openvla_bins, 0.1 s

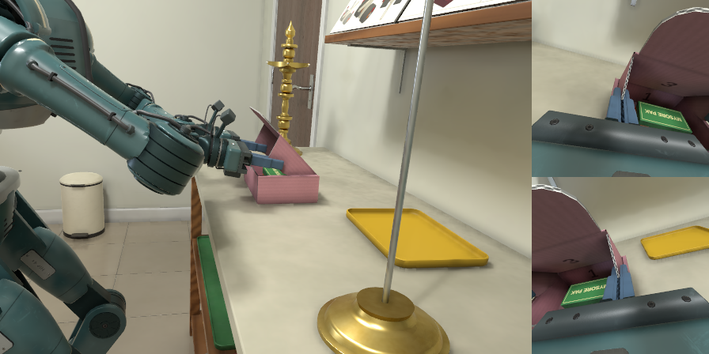R 25 -29 924, 96 18 24, 18 28 -94, 2. L -11 -77 1096, 95 17 27, 22 23 -95, 2. Base. Camera 1096, 6 -97 -25

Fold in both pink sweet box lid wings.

128 128 128 127 128 128 37 128 128 128 128 128 128 0 128 128 128
